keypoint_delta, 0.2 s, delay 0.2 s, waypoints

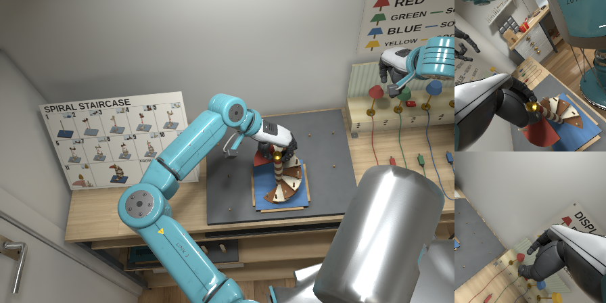R 261 811 611, 0 100 0, -24 0 97, 16, tips 15 25 124, 15 69 125, 7 44 74. L -8 948 523, -2 100 -1, -100 -2 -1, 21, tips 15 -29 125, 24 -64 125, 6 -65 126. Base. Camera 1953, -12 86 49, 99 14 0

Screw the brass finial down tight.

R500501500498500505501500496t500500500i500498500m500500500 L499498499523501462487500539t500501500i500501500m500499500 B500500500
